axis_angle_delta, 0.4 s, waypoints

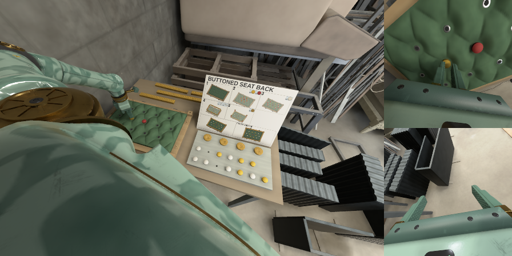R 78 -499 656, 64 -37 -67, -65 -74 -20, 110. L 207 648 921, -1 0 -100, -30 -95 0, 16. Base. Head 43 54. Camera 87 52 1480, 43 39 -81, 68 -73 0

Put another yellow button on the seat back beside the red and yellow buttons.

right position: -0.1 -0.1 -0.1; rotation: 0.99 -0.07 -0.14 0.1
left position: 4.9 -15.0 1.9; rotation: -0.15 -0.94 -0.30 0.4; gripper: 4.0
base: 0.0 0.0 0.0
